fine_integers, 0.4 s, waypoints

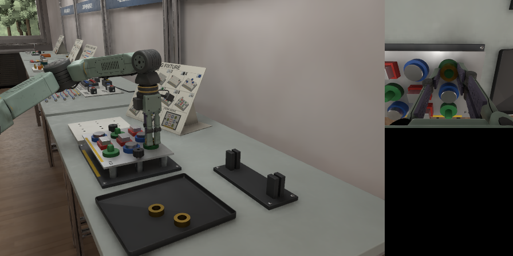R 693 -157 950, 0 0 -100, -18 -98 0, 36. Base. Camera 179 -1015 1305, 59 74 -31, 78 -63 0
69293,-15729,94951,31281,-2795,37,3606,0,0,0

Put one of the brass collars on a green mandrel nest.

69292,-15729,94852,31276,-2792,50,4726,5,-19,0
